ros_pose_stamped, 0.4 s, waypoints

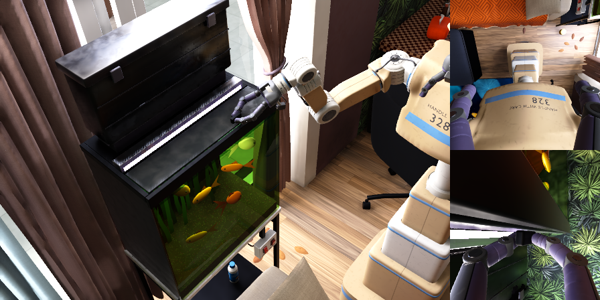R 609 -490 1426, 79 -41 -45, 48 88 2, 11, tips 0 -11 146, 0 16 146. L 284 -11 1504, 0 0 -100, 0 -100 0, 126, tips 0 75 146, 0 -74 147. Camera 1317 238 2279, -47 -54 -70, -69 72 -9
right_pose: {position: {x: 0.6094, y: -0.4904, z: 1.4256}, orientation: {x: 0.215, y: 0.825, z: -0.119, w: 0.510}}
right_gripper: {position: 0.0106}
right_thumb: {thumb_x: 0.0000, thumb_y: -0.0111, thumb_z: 0.1457}
right_index: {index_x: 0.0000, index_y: 0.0161, index_z: 0.1463}
left_pose: {position: {x: 0.2845, y: -0.0110, z: 1.5040}, orientation: {x: -1.000, y: 0.000, z: 0.001, w: 0.001}}
left_gripper: {position: 0.1261}
left_thumb: {thumb_x: 0.0000, thumb_y: 0.0746, thumb_z: 0.1460}
left_index: {index_x: 0.0000, index_y: -0.0741, index_z: 0.1465}

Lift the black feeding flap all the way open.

right_pose: {position: {x: 0.6089, y: -0.4985, z: 1.4498}, orientation: {x: 0.283, y: 0.829, z: -0.012, w: 0.483}}
right_gripper: {position: 0.0000}
right_thumb: {thumb_x: 0.0000, thumb_y: 0.0039, thumb_z: 0.1384}
right_index: {index_x: 0.0000, index_y: -0.0084, index_z: 0.1349}
left_pose: {position: {x: 0.2843, y: -0.0108, z: 1.5041}, orientation: {x: -1.000, y: 0.000, z: 0.000, w: 0.000}}
